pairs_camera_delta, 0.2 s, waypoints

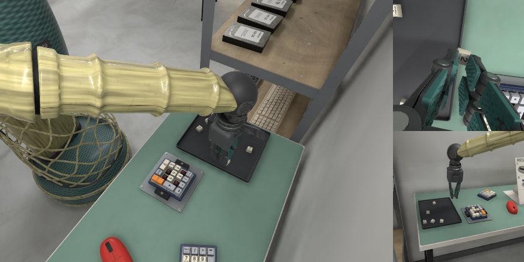R 70 62 659, -3 59 81, -61 63 -48, 13. Camera 658, 3 -58 -81

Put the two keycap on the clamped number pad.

position x=-30 y=+2 z=-10 rotation rx=+0.8 ry=-10.5 rz=-13.9 grip=-13
